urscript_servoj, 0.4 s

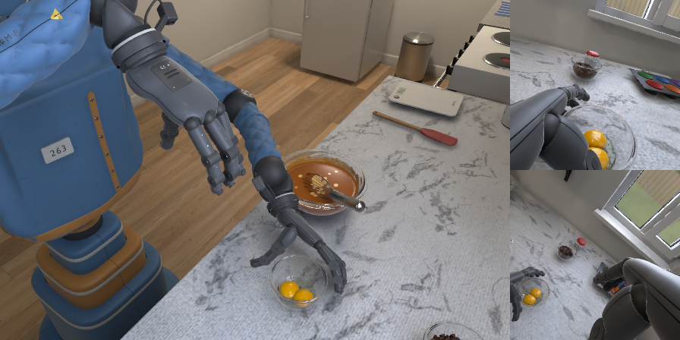R joints 117 19 -74 81 72 -97 59, 593 -73 346, 0 0 -100, 100 0 0, 96, tips 17 -13 122, 29 106 124, 6 107 125, -18 107 121. L joints 64 24 -63 78 37 -37 89, 701 35 39, 20 -76 -62, -97 -26 1, 96, tips 17 35 108, 32 -128 108, 6 -129 110, -20 -129 106. Torso joints 316. Camera 903 -383 659, -45 65 -62, 82 57 0
servoj([2.0387, 0.3314, -1.2976, 1.4165, 1.2619, -1.6921, 1.0269]) # right
rq_move(0) # right
set_thumb([0.017, -0.013, 0.122]) # right
set_index([0.029, 0.106, 0.124]) # right
set_middle([0.006, 0.107, 0.125]) # right
set_ring([-0.018, 0.107, 0.121]) # right
servoj([1.1165, 0.4218, -1.1049, 1.3629, 0.6498, -0.6460, 1.5595]) # left
rq_move(0) # left
set_thumb([0.017, 0.035, 0.108]) # left
set_index([0.032, -0.128, 0.108]) # left
set_middle([0.006, -0.129, 0.110]) # left
set_ring([-0.020, -0.129, 0.106]) # left
set_torso([0.316])

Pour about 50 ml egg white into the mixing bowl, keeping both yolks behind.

servoj([1.1162, 0.4254, -1.1049, 1.3626, 0.6540, -0.6436, 1.5561]) # left
set_index([0.032, -0.128, 0.109]) # left
set_ring([-0.020, -0.128, 0.106]) # left
